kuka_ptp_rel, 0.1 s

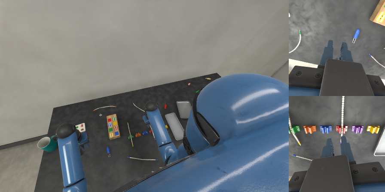R joints 18 -5 108 0 -104 -9, 387 -314 120, -1 0 -100, -16 -99 1, 20. L joints -15 12 99 0 -111 3, 488 109 177, 0 -1 -100, -21 -98 1, 20. Torso joints 805. Base. Camera 92 -45 927, 51 -38 -77, -59 -81 0

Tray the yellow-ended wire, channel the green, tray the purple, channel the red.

R: PTP_REL {A1 -3.45, A2 1.60, A3 -2.79, A4 -0.02, A5 1.16, A6 5.02}
L: PTP_REL {A1 2.27, A2 -1.92, A3 0.75, A4 -0.24, A5 1.09, A6 -4.37}
